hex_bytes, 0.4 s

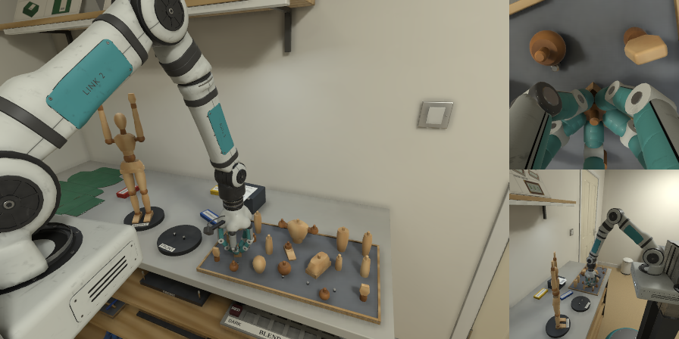R -78 562 671, 0 100 0, 10 0 99, 15, tips 0 -15 147, 14 -5 147, 9 13 146, -9 12 147, -14 -5 147. Camera 600, -2 41 91, 100 4 0

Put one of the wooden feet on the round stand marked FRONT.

8027FE745800800800FFF8008008008008008008017F37FA7FE7F47FA800800800
